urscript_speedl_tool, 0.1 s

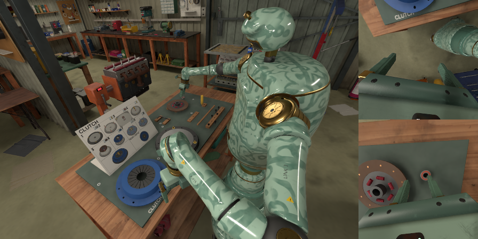R -22 683 1294, -21 97 9, 40 0 92, 46. L -32 542 322, 0 100 -1, 87 0 49, 110. Base. Camera 750, -4 59 80, 100 7 0

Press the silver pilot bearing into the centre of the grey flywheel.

speedl(in_tool([0.008, 0.068, 0.015, 0.00, 0.00, 0.00]), a=5) # right
rq_move(148) # right
speedl(in_tool([0.000, 0.000, 0.000, 0.00, 0.00, 0.00]), a=5) # left
rq_move(0) # left
set_base([0.000, 0.000, 0.00])
